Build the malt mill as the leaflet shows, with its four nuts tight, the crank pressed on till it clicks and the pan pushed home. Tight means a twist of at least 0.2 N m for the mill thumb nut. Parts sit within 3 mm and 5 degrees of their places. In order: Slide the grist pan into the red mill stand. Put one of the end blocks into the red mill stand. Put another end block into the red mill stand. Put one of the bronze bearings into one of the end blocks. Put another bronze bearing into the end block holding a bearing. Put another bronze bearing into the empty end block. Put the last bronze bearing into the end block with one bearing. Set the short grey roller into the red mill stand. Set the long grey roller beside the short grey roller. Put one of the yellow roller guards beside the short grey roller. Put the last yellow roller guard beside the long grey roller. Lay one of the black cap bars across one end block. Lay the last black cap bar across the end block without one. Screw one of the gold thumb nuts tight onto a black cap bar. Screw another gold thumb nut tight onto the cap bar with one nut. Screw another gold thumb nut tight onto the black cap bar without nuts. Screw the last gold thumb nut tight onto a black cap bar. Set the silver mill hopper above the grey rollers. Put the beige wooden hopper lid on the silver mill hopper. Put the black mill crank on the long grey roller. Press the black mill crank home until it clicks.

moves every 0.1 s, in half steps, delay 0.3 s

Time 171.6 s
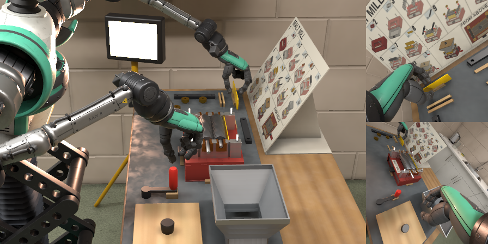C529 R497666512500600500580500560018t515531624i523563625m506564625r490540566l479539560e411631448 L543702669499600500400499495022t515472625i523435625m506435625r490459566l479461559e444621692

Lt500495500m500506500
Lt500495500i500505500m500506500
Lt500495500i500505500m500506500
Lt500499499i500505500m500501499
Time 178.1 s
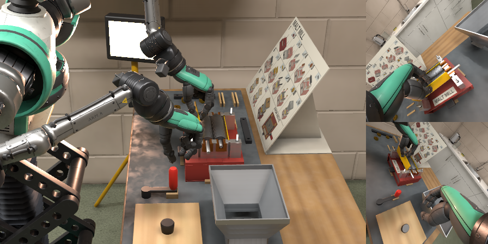C529 R497666513500600500580500560018t515531624i523563625m506564625r490540566l479539560e411631448 L510677579502600503400502501000t516460624i524445626m507447626r490457556l478459551e468602658

hold
hold
hold
L500498502
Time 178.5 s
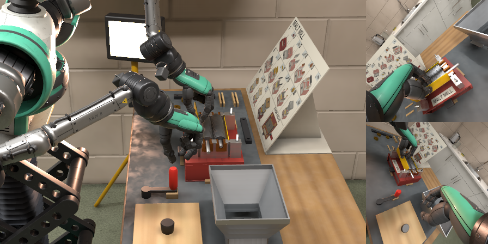C529 R497666512500600500580500560018t515531624i523563625m506564625r490540566l479539560e411631448 L510678579502600504400502501000t516460624i524445626m507447626r490457556l478459551e468603657

L500494502
L500488500
L500486500e496490502
L500484500e494484504
L500484500
L500486500
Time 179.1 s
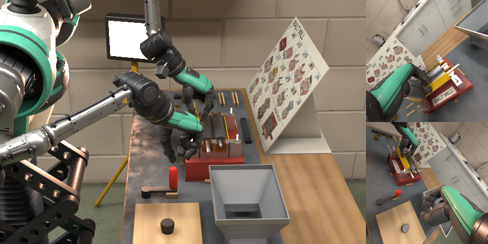C529 R497666513500600500580500560018t515531624i523563625m506564625r490540566l479539560e411631448 L510677579502600504400502501000t516460624i524445626m507447626r490457556l478459551e468602658

L500490500
hold
Lt500485495i498508497
hold
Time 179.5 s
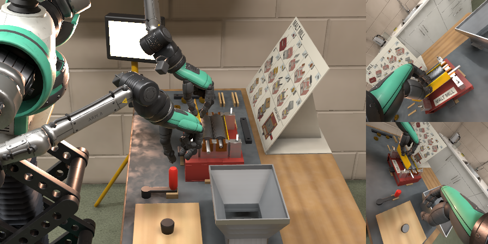C529 R497666512500600500580500560018t515531624i523563625m506564625r490540566l479539560e411631448 L510674579502600504400502501000t516460624i524445626m507447626r490457556l478459551e467600658

hold
hold
hold
hold
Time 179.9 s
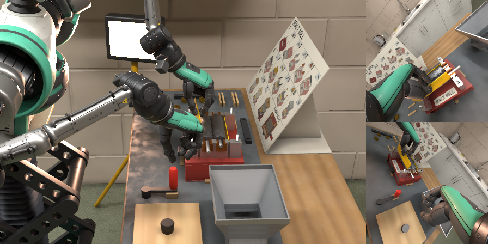C529 R497666512500600500580500560018t515531624i523563625m506564625r490540566l479539560e411631448 L510674579502600503400502501000t516460625i523445625m507447626r490457556l478459551e467600658

L498500500498502500500
L498500500496504498500
L498500502492508495500
L498500502490510493500
L500500502492508493500
L500500502494504496500
hold
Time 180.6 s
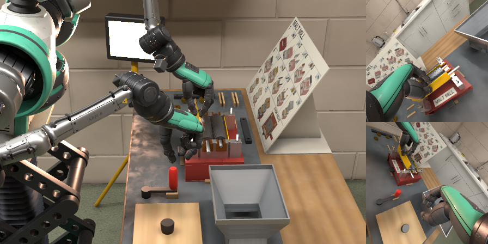C529 R497666512500600500580500560018t515531624i523563625m506564625r490540566l479539560e411631448 L509674579503600501400503504000t516460625i523445625m507447626r490457556l478459551e466600660

L498500500
hold
hold
hold
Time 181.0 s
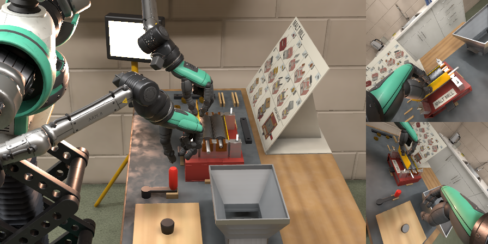C529 R497666513500600500580500560018t515531624i523563625m506564625r490540566l479539560e411631448 L510674579507600496401507507000t516460625i523445625m507447626r490457556l478459551e465601663

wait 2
L500502500
L500504500502502500500
L498506500t499485495i499508497m499507497
L498504500
L498504500
L500502500
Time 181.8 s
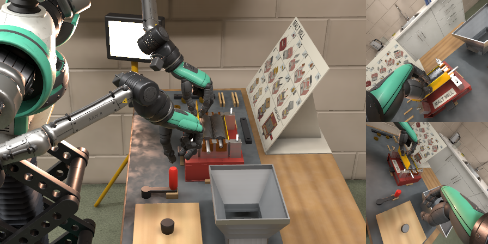C529 R497666512500600500580500560018t515531624i523563625m506564625r490540566l479539560e411631448 L510675579506600497401507508000t516460625i523445625m507447626r490457556l478459551e465602663

L502502500
L504502500
L502502502
L498502502
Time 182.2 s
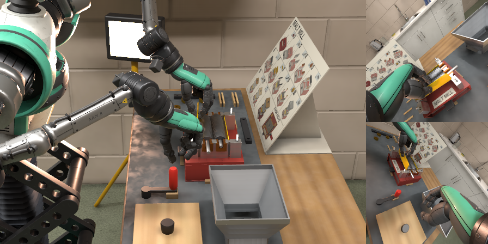C529 R497666512500600500580500560018t515531624i523563625m506564625r490540566l479539560e411631448 L509676579506600497401507508000t515460625i524446625m507446626r490457556l478459551e466602663

L496504502
L496506502
L498512502
L500516502
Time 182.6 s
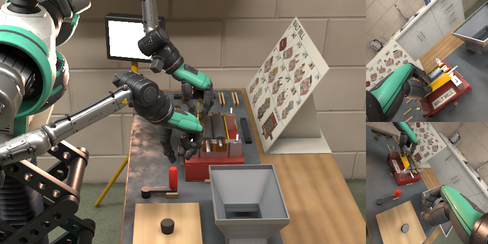C529 R497666512500600500580500560018t515531624i523563625m506564625r490540566l479539560e411631448 L510676579507600497401507508000t515460625i524446625m507446626r490457556l478459551e466602663

hold
hold
L500500498
Li498507497m499509495
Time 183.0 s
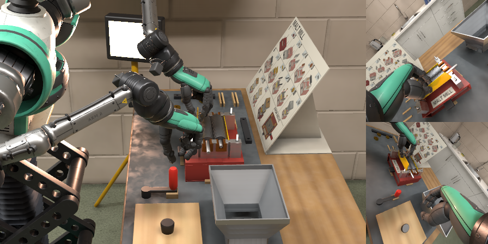C529 R497666512500600500580500560018t515531624i523563625m506564625r490540566l479539560e411631448 L509678579506600497401507508000t515460625i524446625m507446627r490457556l478459551e466603663

L500500500
hold
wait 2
L500500500
hold
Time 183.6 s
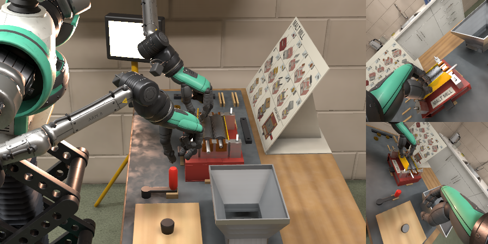C529 R497666512500600500580500560018t515531624i523563625m506564625r490540566l479539560e411631448 L509678579506600497401507508000t515460625i523446625m507446626r490457556l478459551e466604663

L502502500
hold
hold
hold
L500498500
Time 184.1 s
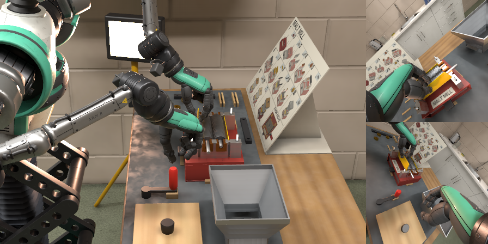C529 R497666512500600500580500560018t515531624i523563625m506564625r490540566l479539560e411631448 L510678579506600497401507508000t515460625i523446625m507446626r490457556l478459551e466604662

L500494500
L500488500
L500486500
L500484500
L500484500
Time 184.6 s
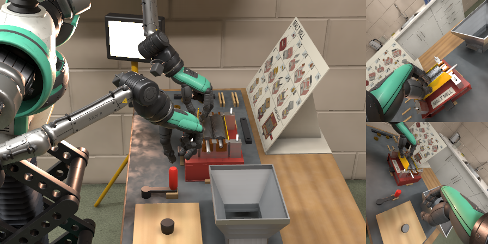C529 R497666512500600500580500560018t515531624i523563625m506564625r490540566l479539560e411631448 L510678579506600497401507508000t515460625i523446625m507446626r490457556l478459551e466604663

L500486500e496488500
L500490500
hold
Lt501485494
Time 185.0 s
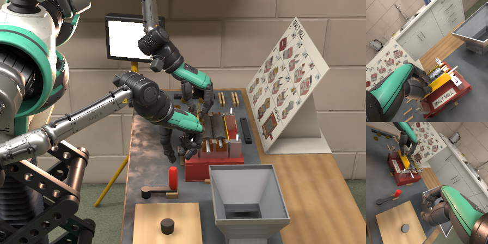C529 R497666512500600500580500560018t515531624i523563625m506564625r490540566l479539560e411631448 L510675579506600497401507508000t515460625i523446625m507447626r490457556l478459551e466602663

hold
hold
hold
hold
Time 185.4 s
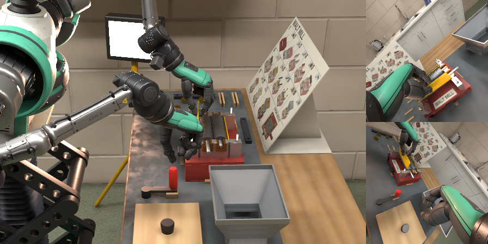C529 R497666512500600500580500560018t515531624i523563625m506564625r490540566l479539560e411631448 L510674579506600497401507508000t515460625i523446625m507447626r490457556l478459551e465601663

hold
L500500500502498500500
L500498500504496498500
L498498498508494499500
L498500498510492499500
L500500498510492499500
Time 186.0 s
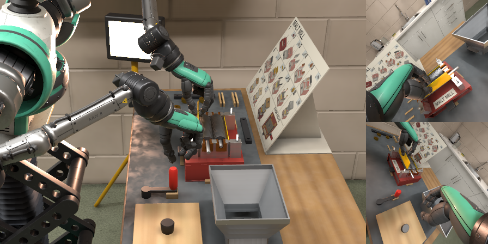C529 R497666513500600500580500560018t515531624i523563625m506564625r490540566l479539560e411631448 L510674579506600498400507507000t515460625i523446625m507447626r490457556l478459551e465601662

L502500498
L500500500504498500500
hold
hold
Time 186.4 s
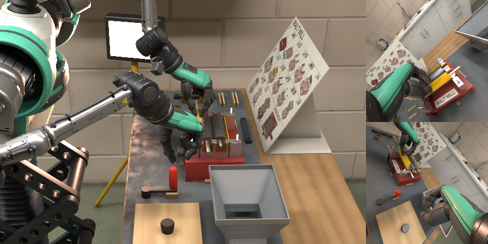C529 R497666512500600500580500560018t515531624i523563625m506564625r490540566l479539560e411631448 L510674579508600504400508503000t515460625i523446625m507447626r490457556l478459551e467600658

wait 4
L500502498
L500506498498500500500
L500508498
L500508500
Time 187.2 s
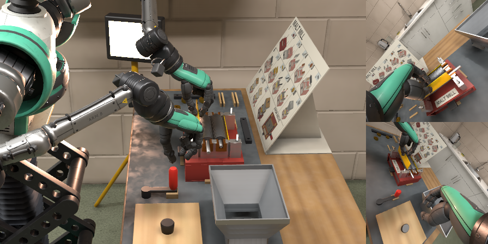C529 R497666512500600500580500560018t515531624i523563625m506564625r490540566l479539560e411631448 L510674579507600506400507503000t515460625i523446625m507447626r490457556l478459551e467600657

hold
L500502500
L500502500
hold
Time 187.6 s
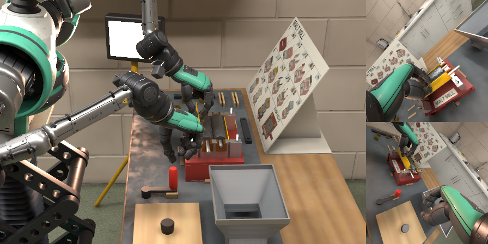C529 R497666512500600500580500560018t515531624i523563625m506564625r490540566l479539560e411631448 L510676579507600505400507502000t515460625i523446625m507447626r490457556l478459551e468601657

L498502502
L496502500
L498502500
L500504500
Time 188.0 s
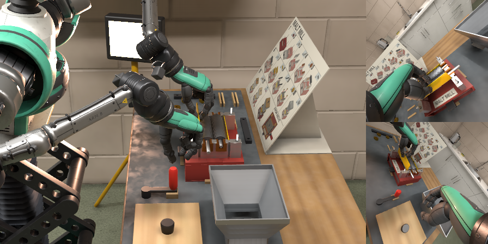C529 R497666512500600500580500560018t515531624i523563625m506564625r490540566l479539560e411631448 L510676579507600505400507502000t515460625i523446625m507447626r490457556l478459551e468601657

L500508500
L500512500
hold
hold
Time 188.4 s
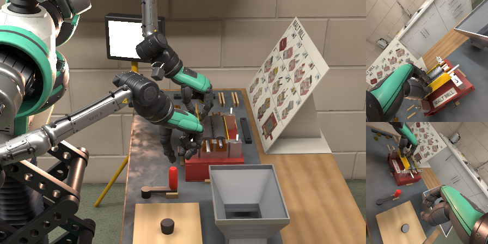C529 R497666512500600500580500560018t515531624i523563625m506564625r490540566l479539560e411631448 L510677579507600505400507502000t515460625i523446625m507447626r490457556l478459551e468601657

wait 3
L500502500
L500504500
L500510500
L500512500e502500494
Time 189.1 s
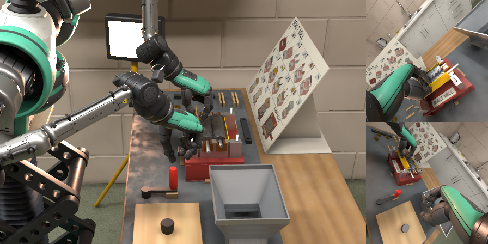C529 R497666512500600500580500560018t515531624i523563625m506564625r490540566l479539560e411631448 L510679579507600505400507502000t515460625i523446625m507447626r490457556l478459551e468602657

L500512500
L500506500
hold
hold
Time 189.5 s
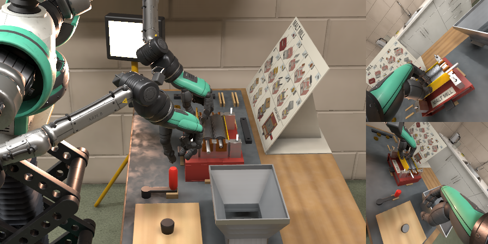C529 R497666513500600500580500560018t515531624i523563625m506564625r490540566l479539560e411631448 L510680579507600505400507502000t515460625i523446625m507447626r490457556l478459551e469603656

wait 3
Lt501492498i500503499m499504498
Lt500499500i500501500m500501500
Lt500501500i500499500m500499500
Lt500501500i500498500m500498500
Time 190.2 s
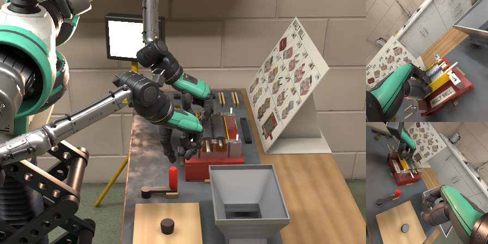C529 R497666512500600500580500560018t515531624i523563625m506564625r490540566l479539560e411631448 L510681579507600505400507502000t515460625i523446625m507447626r490457556l478459551e469603656

Lt500502499i500498499m500498499
Li500497500m500497500
Lt500505499i500495500m500494499r500500503l500500502
Lr500501504l500501503
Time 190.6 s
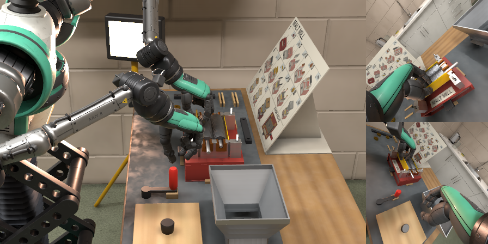C529 R497666512500600500580500560018t515531624i523563625m506564625r490540566l479539560e411631448 L510681579507600505400507502003t515463625i524444625m506445626r490457556l478459551e469603656

Li500498500r500502507l501502506
Lm500499500l500501504
Lr500499503l500500503
Lr500500502l500500502
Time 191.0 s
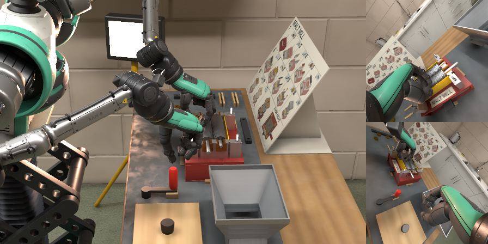C529 R497666512500600500580500560018t515531624i523563625m506564625r490540566l479539560e411631448 L510681579507600505400507502013t515467624i524439625m506439625r490458559l478459553e469603656

Lr500500502
Lr500501502
Ll501500501
L500498500
L500492500
L500482500l500501501
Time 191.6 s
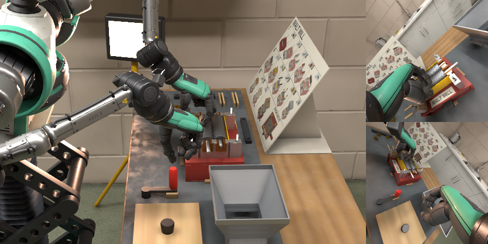C529 R497666512500600500580500560018t515531624i523563625m506564625r490540566l479539560e411631448 L510681579507600505400507502013t515468624i524439625m506439625r490459565l478460558e469603656

L500474502
L500472502
L500476500
L500486500
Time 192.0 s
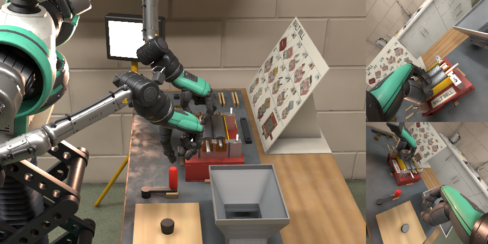C529 R497666512500600500580500560018t515531624i523563625m506564625r490540566l479539560e411631448 L510679579507600505400507502013t515468624i524439625m506439625r490460566l479461559e469602656

hold
L500498500
hold
hold
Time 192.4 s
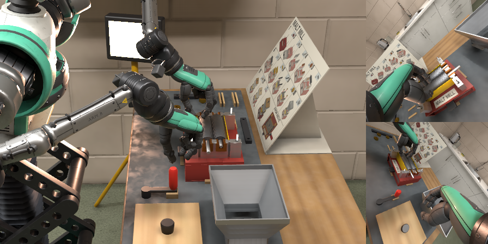C529 R497666512500600500580500560018t515531624i523563625m506564625r490540566l479539560e411631448 L510675579507600505400507503013t515468624i524439625m506439625r490460566l478461560e467600657

Lt500501501i500498501m500501500
Lt499510502i499487503m499506496
Lt499526503i498471503m499518476
Lt500536500i496464499m499517460
Lt501533496i493470495m501508460
Lm501501478
Li496493497m501500492
